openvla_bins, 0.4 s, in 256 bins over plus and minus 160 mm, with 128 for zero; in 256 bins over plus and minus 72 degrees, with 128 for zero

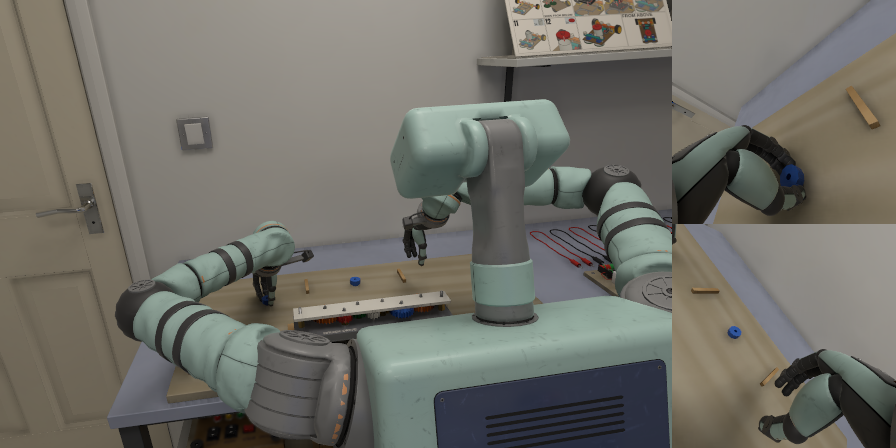R 181 73 1018, 6 94 35, -27 -32 91, 34, tips 12 16 104, 20 63 105, 6 62 105. L -161 174 1056, 6 93 36, 56 27 -78, 20, tips 13 -23 104, 20 -55 105, 5 -55 105. Base. Camera 1382, -6 -93 -36

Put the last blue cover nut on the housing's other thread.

67 139 165 127 121 125 107 128 128 128 128 128 128 128 128 128 139 105 95 128 126 127 16 128 127 128 128 129 128 128 130 127 128 128 128
